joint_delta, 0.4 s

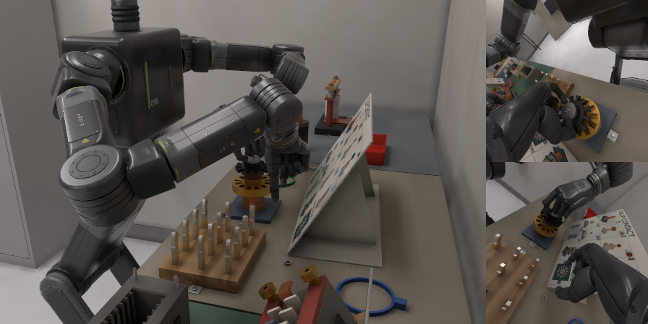R joints 60 51 -51 105 100 -81 -42, 412 -174 1053, 0 0 -100, 1 100 0, 34, tips 15 13 125, 15 80 126, 6 44 74, -10 40 66, -21 39 60. L joints 83 32 -87 112 111 -65 -47, 306 2 1036, -1 0 -100, 51 86 0, 17, tips 15 -25 107, 19 -70 109, 6 -45 63, -10 -43 56, -22 -42 51. Torso joints 376. Base. Camera 602 -1000 1430, -29 89 -36, 95 30 -1

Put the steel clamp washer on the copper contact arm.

R500500500500500500500501t499499500i500500500m500500500r500500500l500500500 L500500500500499500500502t500501500i500499500m500500500r500500500l501501501 B500500500
